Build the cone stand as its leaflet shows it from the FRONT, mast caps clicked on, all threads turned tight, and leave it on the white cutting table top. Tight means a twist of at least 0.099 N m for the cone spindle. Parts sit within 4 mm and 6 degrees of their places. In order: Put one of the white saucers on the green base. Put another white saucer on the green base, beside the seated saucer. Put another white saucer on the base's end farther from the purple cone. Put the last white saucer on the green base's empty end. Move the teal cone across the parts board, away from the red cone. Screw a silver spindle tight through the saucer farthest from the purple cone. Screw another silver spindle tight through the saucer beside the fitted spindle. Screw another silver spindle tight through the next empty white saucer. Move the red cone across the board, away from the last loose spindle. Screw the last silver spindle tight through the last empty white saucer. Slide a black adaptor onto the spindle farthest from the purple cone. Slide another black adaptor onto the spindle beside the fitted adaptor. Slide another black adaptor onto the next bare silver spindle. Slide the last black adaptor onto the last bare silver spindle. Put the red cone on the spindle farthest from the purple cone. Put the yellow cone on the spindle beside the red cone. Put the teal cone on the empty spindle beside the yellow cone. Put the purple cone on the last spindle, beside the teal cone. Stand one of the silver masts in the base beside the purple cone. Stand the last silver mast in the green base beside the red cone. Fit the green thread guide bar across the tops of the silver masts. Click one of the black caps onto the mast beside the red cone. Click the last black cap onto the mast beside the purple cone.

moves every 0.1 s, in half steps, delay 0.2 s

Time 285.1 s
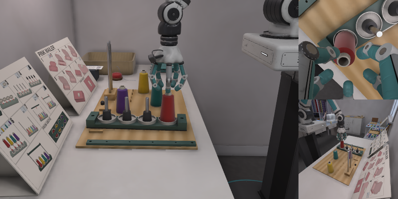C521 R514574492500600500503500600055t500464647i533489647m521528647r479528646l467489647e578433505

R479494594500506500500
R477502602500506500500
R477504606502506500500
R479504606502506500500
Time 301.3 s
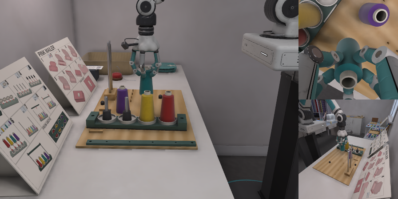C521 R492569513500600500529500596039t500473646i525491646m516523646r484522646l474492646e568439513

R459450428
R463464431
R465486440
R472510451
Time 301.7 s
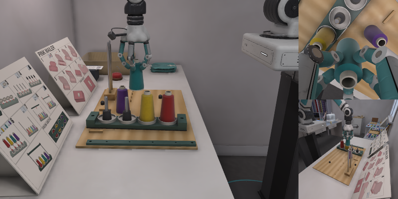C521 R483559498500600501530499595039t500473646i525491646m516523646r484522646l474492646e567440507

R480524464i484507492m490484491l517504492
R489524478
hold
hold
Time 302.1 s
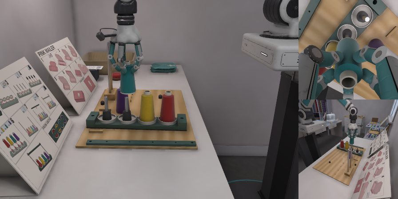C521 R478563489501600501530499595039t500473646i525492646m516523646r484522646l474492646e562445503

hold
R502498502
R500500502
R500510502
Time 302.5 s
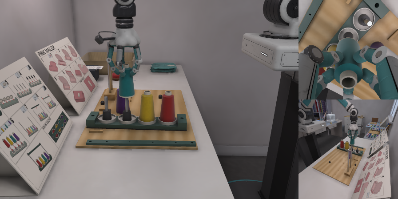C521 R478563489500600500530499595039t500473646i525492646m516523646r484522646l474491646e562445503

R498524502
R500548502
R500568502
R502574502
